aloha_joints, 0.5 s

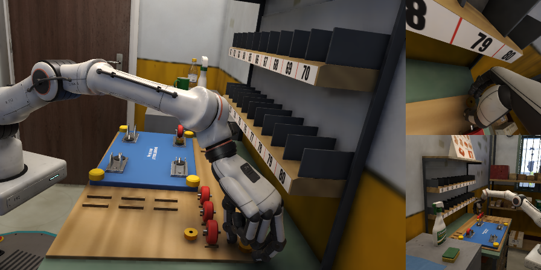R joints 12 53 41 -22 57 -5, 898 -169 30, -1 0 -100, 94 -33 0, 41, tips 22 35 176, 34 97 178, 9 97 178, -14 57 94, -30 56 85. Torso joints 338. Base. Camera 888 -692 423, -20 93 -31, 96 24 12
[0.201, 0.933, 0.719, -0.381, 0.998, -0.080, 0.30, 0.022, 0.035, 0.176, 0.034, 0.097, 0.178, 0.009, 0.097, 0.178, -0.014, 0.057, 0.094, -0.030, 0.056, 0.085, 0.338, 0.000, 0.000, 0.000]

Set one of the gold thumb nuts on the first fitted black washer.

[0.201, 0.933, 0.724, -0.379, 0.990, -0.078, 0.14, 0.022, 0.042, 0.177, 0.034, 0.097, 0.178, 0.009, 0.087, 0.178, -0.014, 0.057, 0.093, -0.030, 0.055, 0.085, 0.338, 0.000, 0.000, 0.000]
